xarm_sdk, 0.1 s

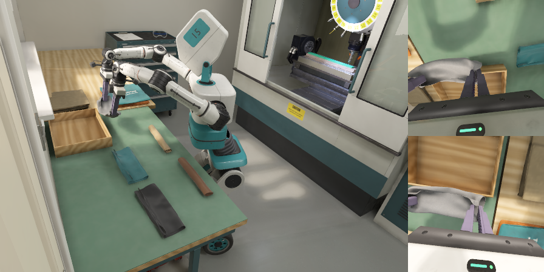R 620 -236 141, 16 11 -98, 35 -94 -4, 12. L 551 -52 140, 21 -5 -98, -33 94 -12, 8. Base. Camera 363 1351 837, -19 -84 -51, -98 17 8
right.set_servo_cartesian([620.0, -236.0, 141.2, -177.4, -11.0, 20.0])
right.set_gripper_position(81)
left.set_servo_cartesian([551.0, -52.5, 140.3, -173.3, 10.7, -159.6])
left.set_gripper_position(51)
base.move(0.0, 0.0, 0.0)

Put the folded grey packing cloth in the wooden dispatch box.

right.set_servo_cartesian([639.9, -221.1, 143.3, -178.2, -13.8, 19.7])
right.set_gripper_position(45)
left.set_servo_cartesian([570.6, -34.1, 143.3, -172.5, 13.8, -159.2])
left.set_gripper_position(36)
base.move(0.1, 0.0, 0.0)
